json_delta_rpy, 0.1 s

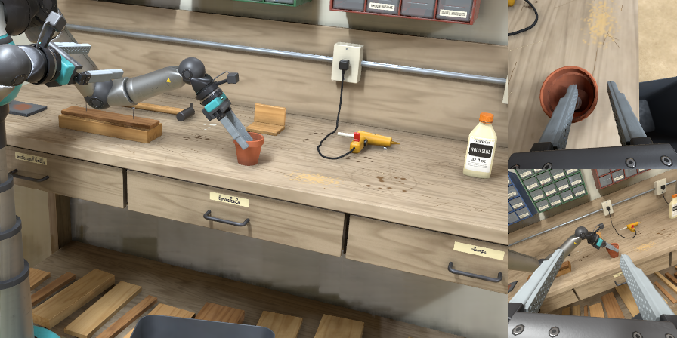R 384 -81 354, 12 98 -14, 90 -17 -40, 80. L 510 384 70, 64 11 -76, 18 -98 1, 42. Camera 1138 -1207 661, -33 87 -36, 93 37 5

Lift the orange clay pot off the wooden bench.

{"left": {"position": {"x": 1.3, "y": -0.4, "z": -5.2}}}
